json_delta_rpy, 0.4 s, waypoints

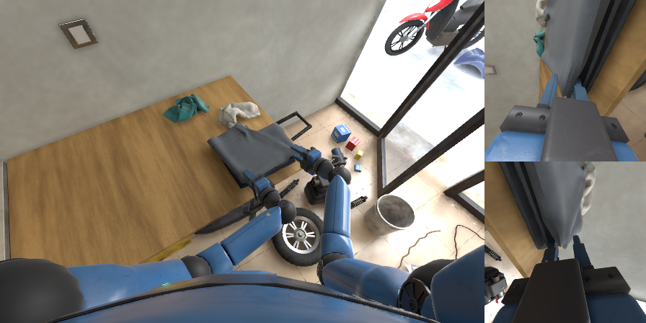R 629 -224 855, 78 48 -40, 34 21 92, 31. L 506 -22 858, 78 48 -40, -34 -22 -92, 31. Base. Head 0 57. Camera 99 1 1600, 54 0 -84, 0 -100 0

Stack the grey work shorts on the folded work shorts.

{"right": {"position": {"x": -16.9, "y": -11.2, "z": 3.9}, "rotation": {"roll": -3.6, "pitch": 4.6, "yaw": -0.1}, "grip": 0.34}, "left": {"position": {"x": -19.1, "y": -6.2, "z": 2.2}, "rotation": {"roll": -3.2, "pitch": 5.9, "yaw": -0.2}, "grip": 0.34}, "base": {"forward": -0.1, "left": -0.1, "turn_left": 0.0}, "head": {"pan": -0.1, "tilt": 0.0}}
